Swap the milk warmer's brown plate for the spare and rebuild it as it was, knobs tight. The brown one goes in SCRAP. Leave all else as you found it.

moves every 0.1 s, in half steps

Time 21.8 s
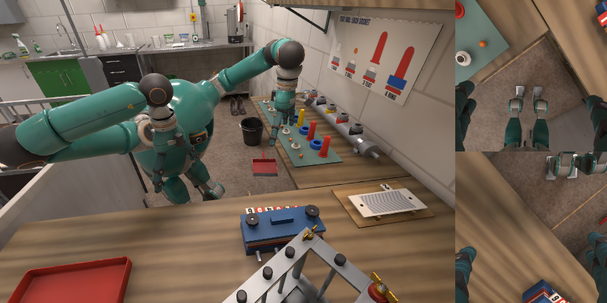C537 R460596361501600500555499584126t500425646i512574647m488574647e390556341 L541590400500600500446500416126t500575645i512426647m488426647e547545473

Rt500501500i500499500m500499500 Lt500499500i500501500m500501500
Rt500509500i500491500m500491500 L504502505500506500500t500491500i500509500m500509500
Rt500512500i500488500m500488500 L507504513500516500500t500488500i500512500m500512500
Rt500511499i500489499m500489499 L514506527500530500500t500489500i500511500m500511500
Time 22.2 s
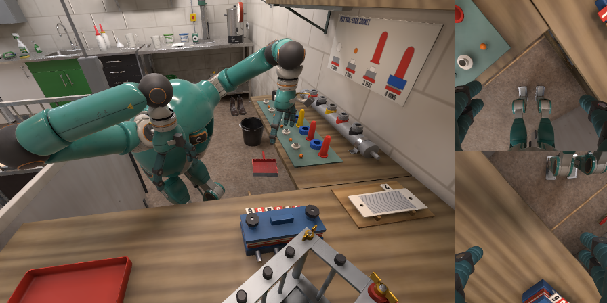C537 R460596361501600500555499584111t500435646i512563647m488563647e390556341 L542590401500600500439500421111t500565646i512436647m488436647e548545475

Rt500508499i500490499m500490499 L519510540500546500500t500492500i500511500m500511500
Rt500506500i500489500m500489500 L526514553500564500500t500494500i500511500m500511500
Rt500506500i500488500m500488500 L531516564500576500500t500494500i500511500m500511500
Rt500506500i500488500m500488500 L535518573501586502500t500494500i500511500m500511500e531524571
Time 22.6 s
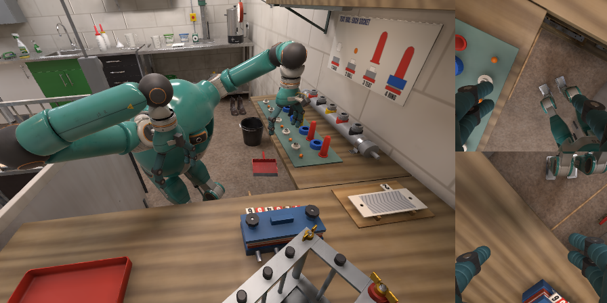C537 R460596361501600500555499584089t500444646i512550647m488550647e390556341 L548593414501600499408500461090t500557646i512449647m488449647e554549485

Rt500507500i500488500m500488500 L538520576501594502500t500493500i500511500m500511500e528524576
Rt500508500i500488500m500488500 L539520578500596500500t500492500i500511500m500511500
Rt500509500i500488500m500488500 L538520581500596500500t500492500i500511500m500511500
Rt500509500i500494500m500494500 L538520576501594502500t500491500i500511500m500511500
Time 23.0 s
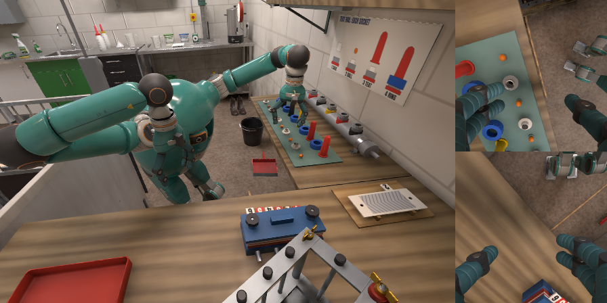C537 R460596361501600500555499584065t500453646i512536647m488536647e390556340 L556598431500600499405500531068t500548646i512462647m488462647e560556503

Rt500509500i500495500m500495500 L537518572501590502500t500491500i500505500m500505500
Rt500509500i500496500m500496500 L532516565500580500500t500491500i500505500m500505500e502516560
Rt500503500i500499500m500499500 L527514555500568500500t500489500
Rt500509499i500492499m500492499 L519510540500552500500t500496499i500506499m500506499
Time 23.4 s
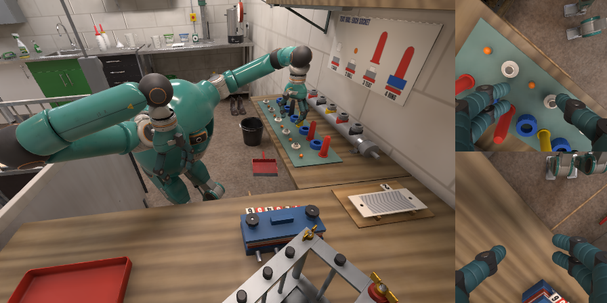C537 R460596361501600500555499584054t500461646i512533647m488533647e390556341 L563601445500600500436500577050t500536646i512468647m488468647e561560517

Rt500504500i500498500m500498500 L513508528500536500500t500486497i500513497m500513497
Rt500505500 L508504514500520500500t500495499i500503499m500503499
Rt500509498i500495499m500495499 L504500505t500499501i500496501m500496501
Rt500502500i500501500m500501500
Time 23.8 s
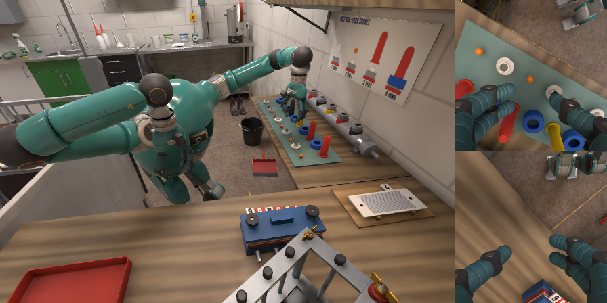C537 R460596361501600500555499584040t500470645i512528646m488528646e390556341 L564602447500600499446500584042t500531645i512472646m488472646e560562520

Lt500502501
Rt500497501 Lt500501500
hold
R504502499500500497500i500501500m500501500
R512504496503502493500
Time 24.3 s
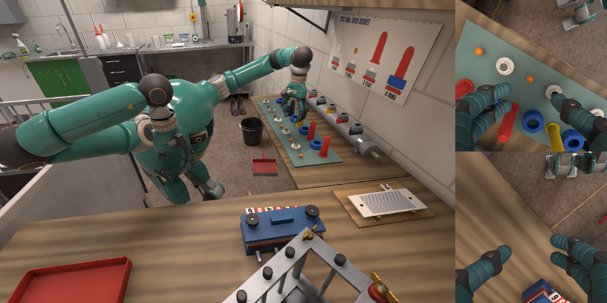C537 R460597361501600500555499584045t500468645i512530646m488530646e390557340 L564602447500600500446500584046t500532646i512469647m488469647e560562520

R521508495504502492500
R530510493505504489500
R537512493506504484500
R545514490509504479500
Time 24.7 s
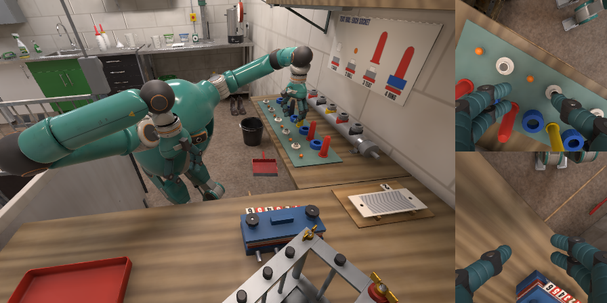C537 R467599360510599504556491582045t500468645i512531646m488531646e391559338 L564602447500600499446500584046t500532646i512469647m488469647e560562520

R553516489510506476500
R562516490510506473500e508532484
R571514493511506470500e515538479
R580514492514506468500e521550475
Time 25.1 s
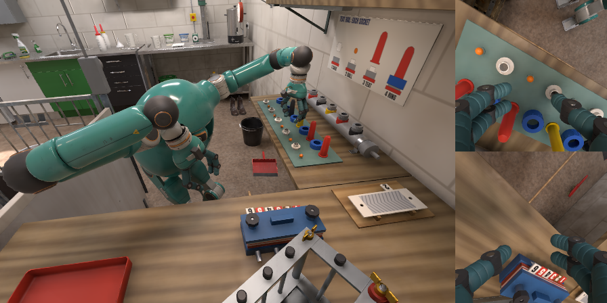C537 R483602358533594512556471578045t500468645i512531646m488531646e393568334 L564602447500600499446500584046t500532646i512469647m488469647e560562520

R590514495515504467500
R595514498514506465500
R600510505515504462500e536556479
R606508510516502461500e542550482
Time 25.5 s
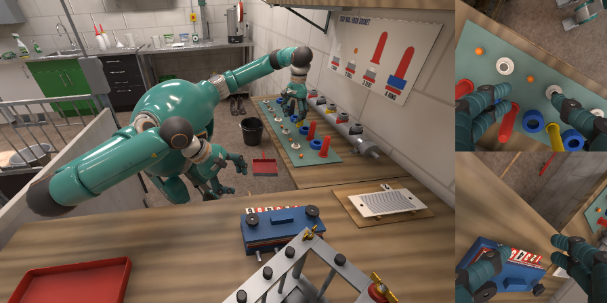C537 R504605358556580522547448571045t500468645i512531646m488531646e402581328 L564602447500600500446500584046t500532646i512469647m488469647e560562520

R612506518518502460500e550556484
R614502531518500457500e557560486 L500500500
R614496546520496456500e565562490
R612490560520492456500e571556496
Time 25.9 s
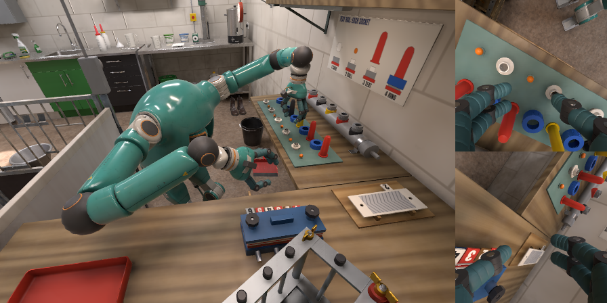C537 R530604367577555533526426563045t500468645i512531646m488531646e415593325 L564602447500600500446500584046t500532646i512469647m488469647e560562520

R609486576519490454500e581552503
R600482598519486454500e585552508
R588476619519480454500e596548517
R575468638520476453500e598542523
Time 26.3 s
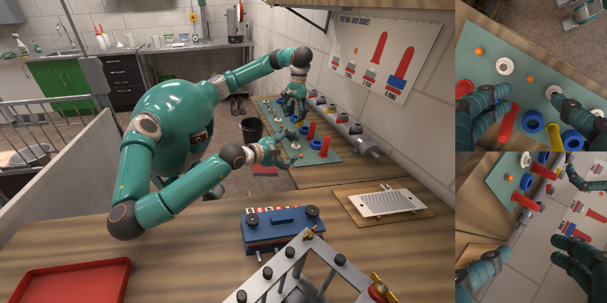C537 R551599390584522549492415552045t500468645i512531646m488531646e435604327 L564602447500600500446500584046t500532646i512469647m488469647e560562520

R559454637523476454500e599532532
R545436593526486461500e577518528
R534424527531498471500e541502515
R524420485531502478500e519492506
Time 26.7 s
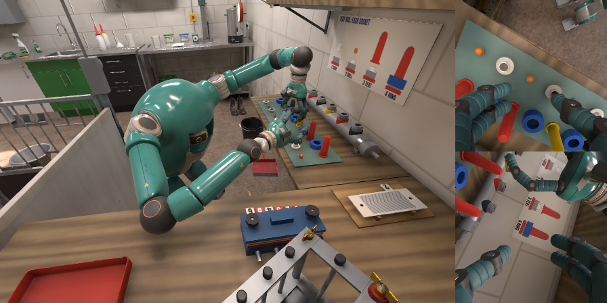C537 R560584406581489557465412533045t500468645i512531646m488531646e451608333 L564602447500600500446500584046t500532646i512469647m488469647e560562520

R514422475529498482500e511490502
R509426481527494483500e513492501
R502432489523490484500e512492503
R495438496519484486500e512490503
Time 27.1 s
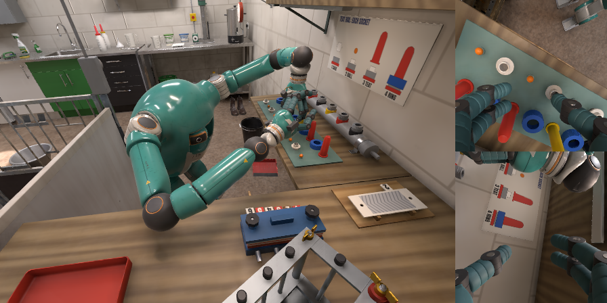C537 R561568403575469558453413514045t500468645i512531646m488531646e453605333 L564602447500600500446500584046t500532646i512469647m488469647e560562520

R491448501516480491500e512490503
R489460508509476496500e512492503
R488470511507476500500e512490503
R489482513504474505500e514490505
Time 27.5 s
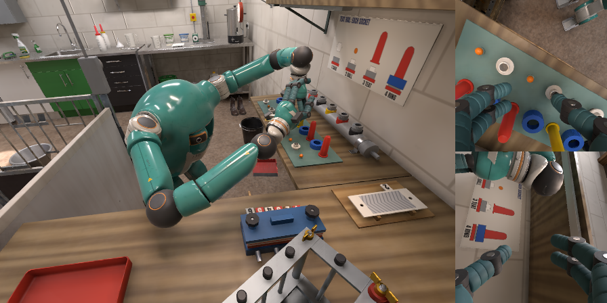C537 R558560405565463567450414501045t500468645i512531646m488531646e456603334 L564602447500600500446500584046t500532646i512469647m488469647e560562520

R491492514497474510500e510486503
R492502516492476513500e510486503
R490508527490474517500e517484507
R478506558482462520500e532472514
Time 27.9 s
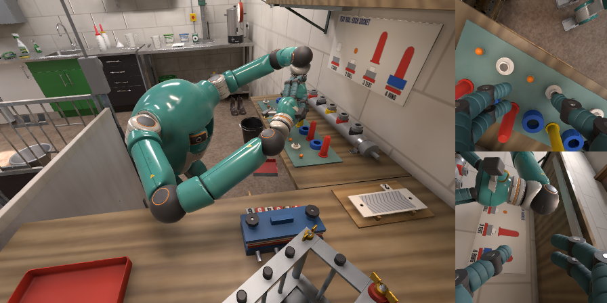C537 R556560409553472580459409496045t500468645i512531646m488531646e459600335 L564602447500600500446500584046t500532646i512469647m488469647e560562520

R461500592474450519500e548454522
R448502606468446518500e557444531
R442508601462448520500e555438535
R446530583455454523500e549438537
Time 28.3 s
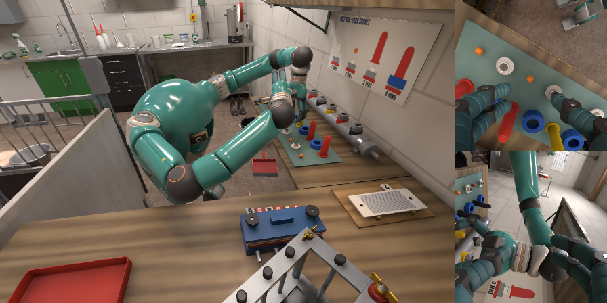C537 R545562430521499598473404505045t500468645i512531646m488531646e470588341 L564602447500600500446500584046t500532646i512469647m488469647e560562520

R458564565443466524500e545444539
R474590543433478524500e538444539
R488598518430488523500e532448538
R498594497431498520500e529456536
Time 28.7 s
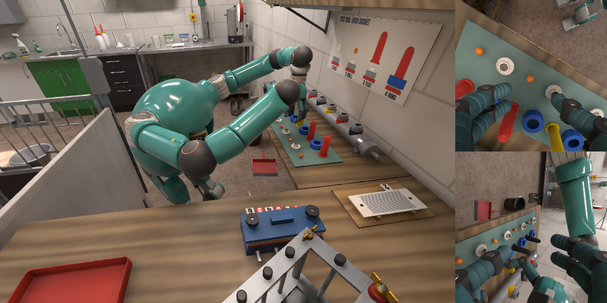C537 R538580440499546589486412545045t500468645i512531646m488531646e478577349 L564602447500600499446500584046t500532646i512469647m488469647e560562520

R502584482431504517500e526460536
R506568471434508515500e520460535
R510556463439512512500e516460533
R510544459443514509500e516466533
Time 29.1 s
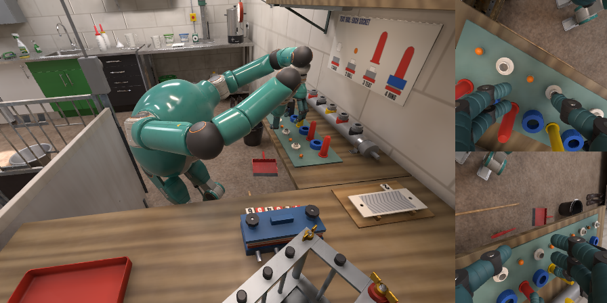C537 R539599431496585553500447585045t500468645i512531646m488531646e483569357 L564602447500600500446500584046t500532646i512469647m488469647e560562520

R512530455447516506500e511466529
R512522455452518505500e511468529
R510514456457518502500e508472524
R509508461463516500500e504478519
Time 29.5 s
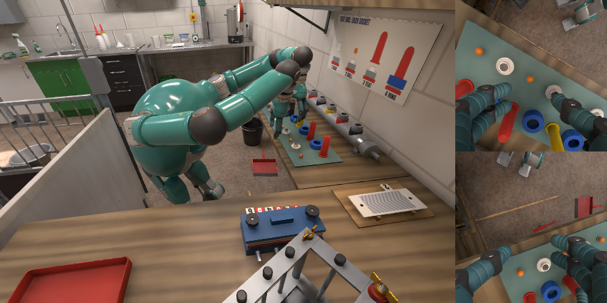C537 R542603420498598521513480597045t500468645i512531646m488531646e485562362 L564602447500600500446500584046t500532646i512469647m488469647e560562520

R507502465468514501500e504480519
R506498471474512499500e503484515
R506498478479510498500e505490514
R504498485484508499500
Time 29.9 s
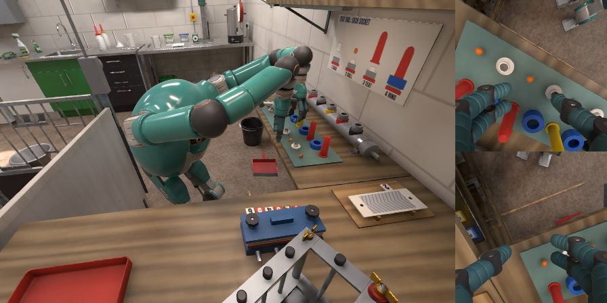C537 R543603414500600502522498598045t500468645i512531646m488531646e486559366 L564602447500600500446500584046t500532646i512469647m488469647e560562520

R503498490492504499500
R501498494497502500500
R499500498
hold
hold
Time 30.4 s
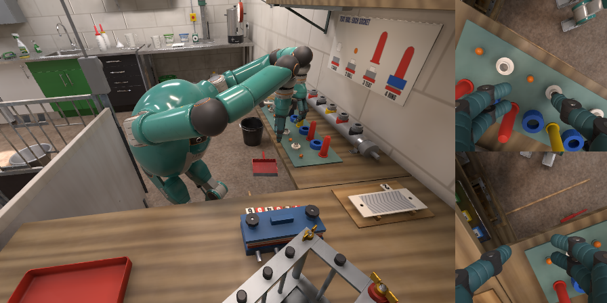C537 R543602413500600500523500597045t500468645i512531646m488531646e486558367 L564602447500600500446500584046t500532646i512469647m488469647e560562520

B501501498
B504503489
B509507475
B514511459
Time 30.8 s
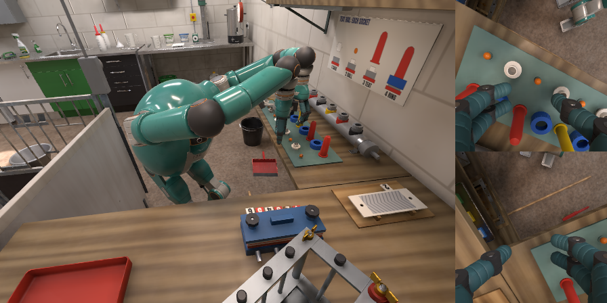C537 R543602410500600500527500596045t500468645i512531646m488531646e485558365 L565602443500600499449501586046t500532646i512469647m488469647e564562516

B519514446
B523517437
B525518432
B526518430
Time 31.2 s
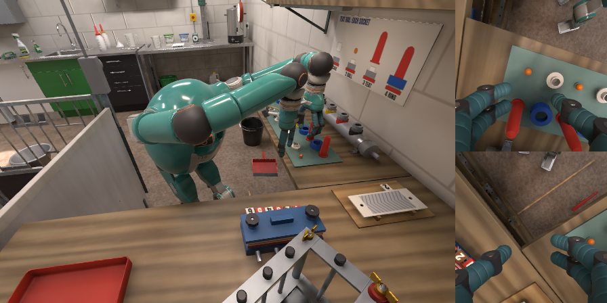C537 R542602388500600500546500589045t500468645i512531646m488531646e477558358 L571602416500600500468500595046t500532646i512469647m488469647e583562492

B525518433
B521516440
B518513450
B513510463
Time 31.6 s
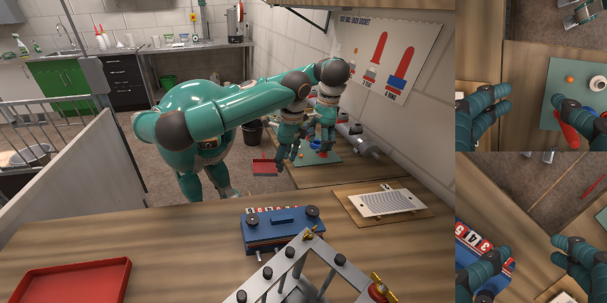C537 R538602371500600500561500579045t500468645i512531646m488531646e468558352 L571602394500600500485500599046t500532646i512469647m488469647e597562464

B507506479
hold
B500500499
B501500498
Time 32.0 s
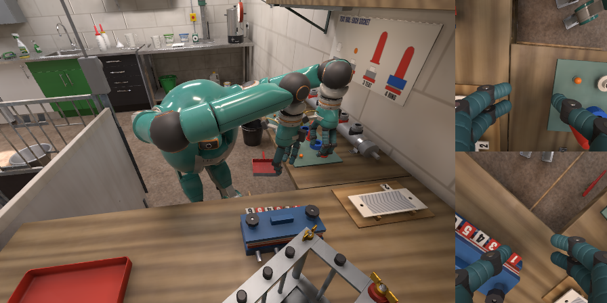C537 R537602369500600500563500578045t500468645i512531646m488531646e466558351 L571602391500600500488500599046t500532646i512469647m488469647e599562458

B502501495
B502502494
B503502492
B504503491
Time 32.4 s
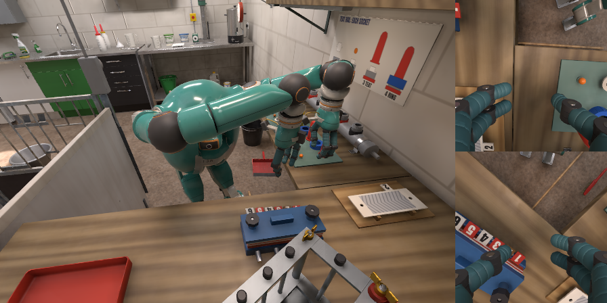C537 R536602367500600500564500577045t500468645i512531646m488531646e465558351 L570602388500600500490500599046t500532646i512469647m488469647e600562455

B504503489
B504504488
B504504487
B505504486
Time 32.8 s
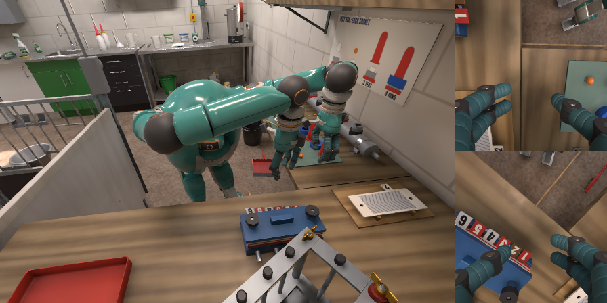C537 R535602363500600500567500574045t500468645i512531646m488531646e463558350 L570602383500600500493500600046t500532646i512469647m488469647e601562450

B506504484
B506504484
B506505483
B506505483
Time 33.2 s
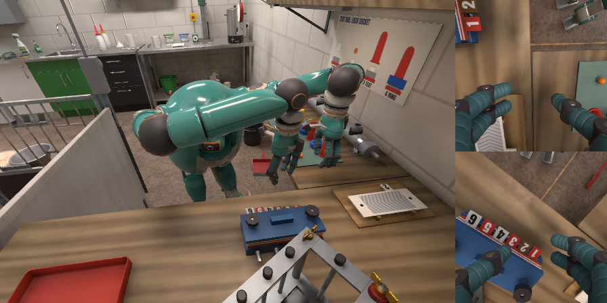C537 R533602359500600500570500571045t500468645i512531646m488531646e460558349 L569602377500600500498500600046t500532646i512469647m488469647e603562442

B506505483
B506505483
B506505483
B506504483
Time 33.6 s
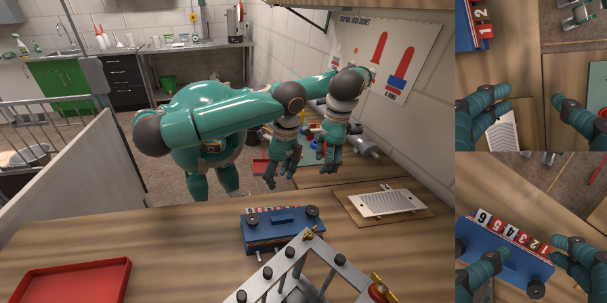C537 R530602354500600500574500567045t500468645i512531646m488531646e457558348 L567602370500600500504500600046t500532646i512469647m488469647e605562433

B506504483
B505505483
B505505484
B505504486
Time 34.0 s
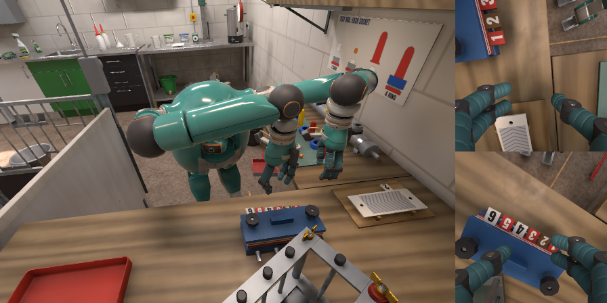C537 R528602350500600500578500563045t500468645i512531646m488531646e454558347 L565602364500600500509500600046t500532646i512469647m488469647e606562425

B505503487
B505503487
B504503489
B503503490
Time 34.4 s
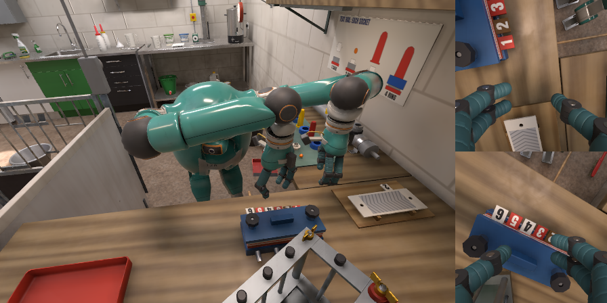C537 R526603346500600500580500560045t500468645i512531646m488531646e452558347 L564602359500600500512500599046t500532646i512469647m488469647e607562418

B503503492
B502502493
B502501495
B501501496
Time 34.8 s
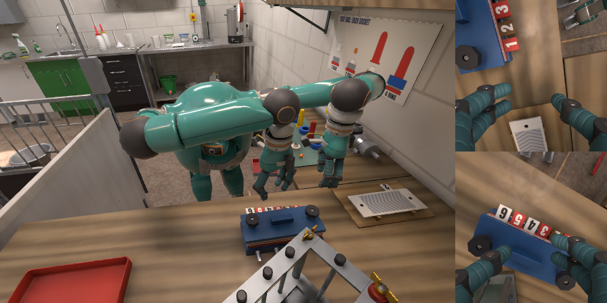C537 R524602345500600500581500559045t500468645i512531646m488531646e451558347 L563602357500600500514500599046t500532646i512469647m488469647e607562415

hold
hold
B501500500
B501500499
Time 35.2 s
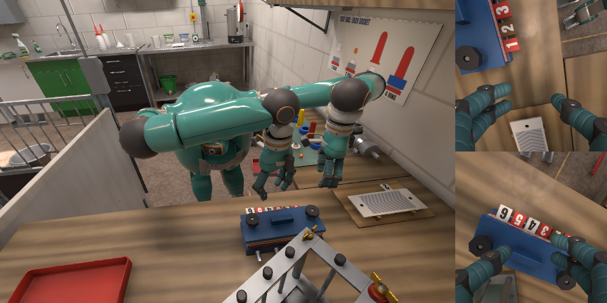C537 R524602345500600500581500558045t500468645i512531646m488531646e451558347 L562602357500600500515500599046t500532646i512469647m488469647e607562414

B501501497
B501501497
B501501497
B501501496
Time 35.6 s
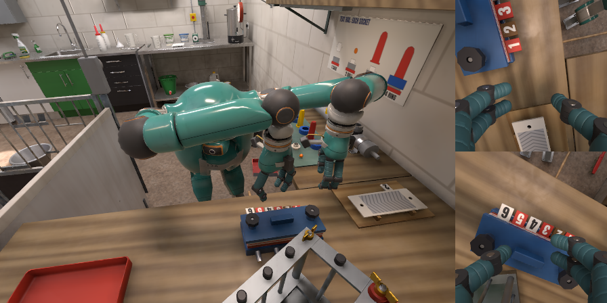C537 R524602344500600500582500558045t500468645i512531646m488531646e450558347 L562602356500600500515500599046t500532646i512469647m488469647e607562413

B502501495
B502502494
B502502494
B502502494
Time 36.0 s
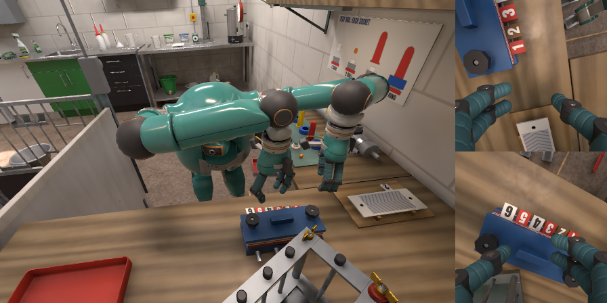C537 R523602342500600500583500556045t500468645i512531646m488531646e449558346 L561602353500600500517500599046t500532646i512469647m488469647e608562410

B502502493
B503502492
B503502492
B503502492
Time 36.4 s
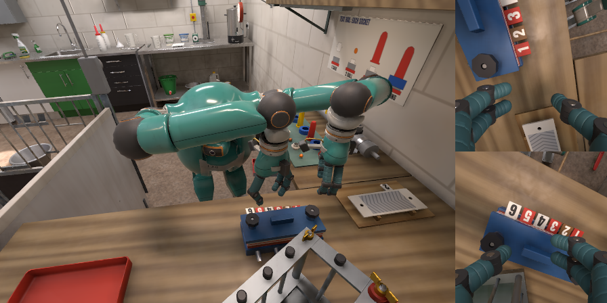C537 R521602341500600500584500554045t500468645i512531646m488531646e448558346 L560602351500600500519500598046t500532646i512469647m488469647e608562406

B503502492
B503502492
B503503491
B503503491
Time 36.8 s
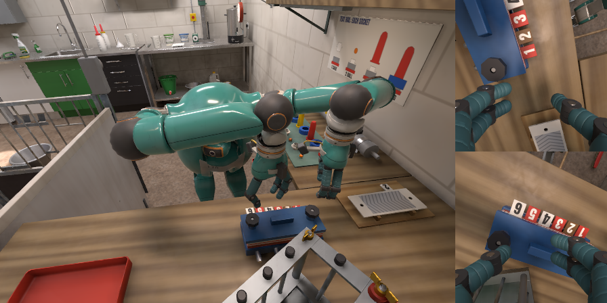C537 R519602338500600500585500552045t500468645i512531646m488531646e446558346 L558602347500600500522500598046t500532646i512469647m488469647e608562402

B503503491
B503502492
B503502492
B503502491
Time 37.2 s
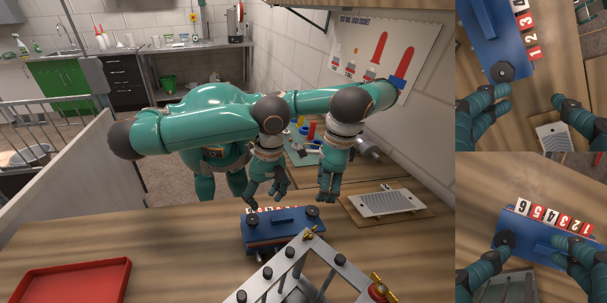C537 R518602336500600500587500550045t500468645i512531646m488531646e445558346 L557602344500600500525500597046t500532646i512469647m488469647e607562398

B503502491
B503502492
B502503493
B502503493
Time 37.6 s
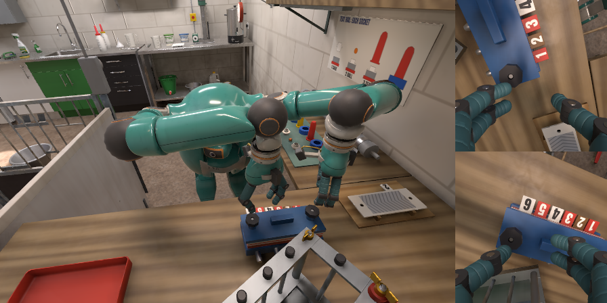C537 R516602334500600500588500548045t500468645i512531646m488531646e443558346 L555602342500600500527500596046t500532646i512469647m488469647e607562394

B502502493
B503501493
B502501494
B502502495
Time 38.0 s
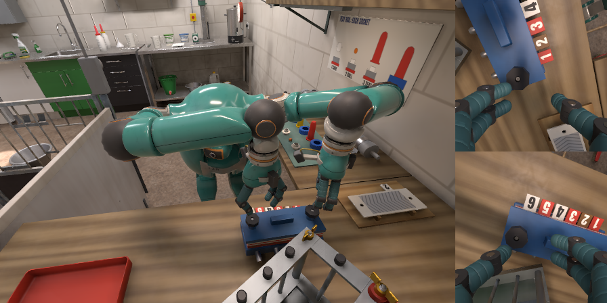C537 R514602333500600500589500546045t500468645i512531646m488531646e442558346 L554602339500600500529500596046t500532646i512469647m488469647e607562390

B502502495
B501501496
B501501497
B501501497
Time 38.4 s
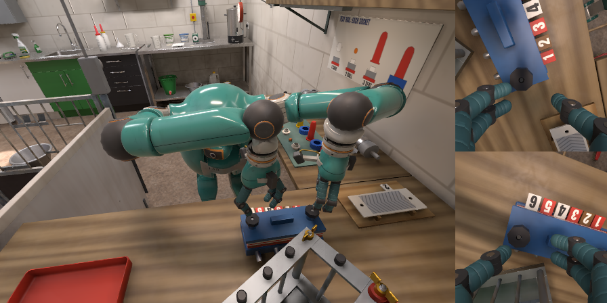C537 R514602332500600500589500545045t500468645i512531646m488531646e441558346 L553602338500600500530500595046t500532646i512469647m488469647e607562388

hold
B501500499
hold
hold
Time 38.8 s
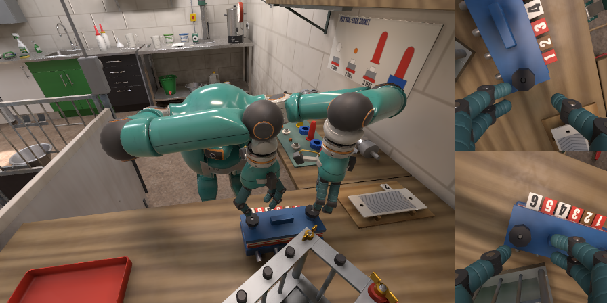C537 R513602332500600500590500544045t500468645i512531646m488531646e441558346 L553602338500600500530500595046t500532646i512469647m488469647e607562387

hold
hold
R494510499t500501500 L497510500500502500500t500498500i500502500m500502500
R490524497t500506499i500496500m500496500 L493522497500506500500t500494499i500505499m500505499
R484536494500502503500t500502500i500498500m500498500 L486534495500510500500t500496499i500503499m500503499
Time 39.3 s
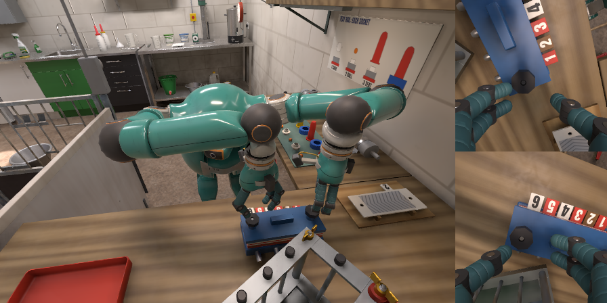C537 R512605332500600500590500545043t500470645i512530646m488530646e440559345 L553604337499600500532500595042t500530646i512471647m488471647e607563387

R479542495t500506499i500495499m500495499 L485538493499512498500t500500499i500500499m500500499
R483536497t500498500i500501500m500501500 L486534495499508498500t500502500i500498500m500498500
R492526499t500503500i500497500m500497500 L490526497500506500500t500497501i500503501m500503501
R497514500t500510501i500489501m500489501 L496514498t500489501i500511501m500511501
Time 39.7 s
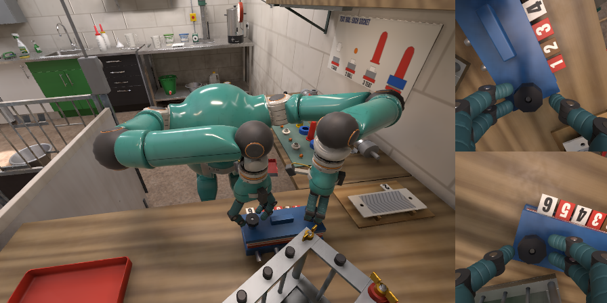C537 R509612331499600500590501544038t500472645i512528646m488528646e436563344 L550611336500600500538500593041t500530645i512471646m488471646e606566385

Lt500489500
Rt500504500i500496500m500496500 Lt500497500i500501500m500501500
Rt500505497i500497498m500496498 Lt500496498i500502498m500504498
Rt500513494i500491496m500490496 Lt500488495i500509496m500511496
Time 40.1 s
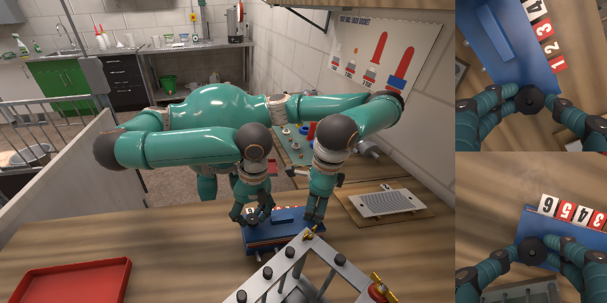C537 R509613331499600500590501544028t500477646i512522647m488523647e436563344 L550612336500600499539501592029t500522646i512477647m488476647e606566384

R500502500t500520491i500485494m500484494 Lt500481491i500515494m500517494
Lt500482492i500514495
Rt500520492i500484495m500483494 Lt500480492i500516495m500518494
hold
hold
Lm500518494
hold
hold
L501496502
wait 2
